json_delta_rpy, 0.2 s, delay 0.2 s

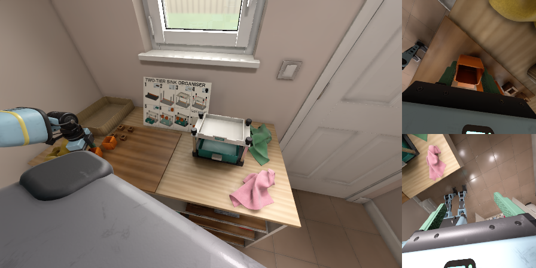R 350 -289 458, 1 1 -100, 0 -100 -1, 110. L 270 704 49, 1 0 -100, 75 66 1, 53. Base. Head 27 44. Camera 152 38 582, 64 33 -70, 46 -89 0

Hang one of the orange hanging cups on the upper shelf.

{"left": {"position": {"x": 9.5, "y": -24.0, "z": 31.9}, "rotation": {"roll": -0.1, "pitch": 0.1, "yaw": 2.7}, "grip": 0.40}}
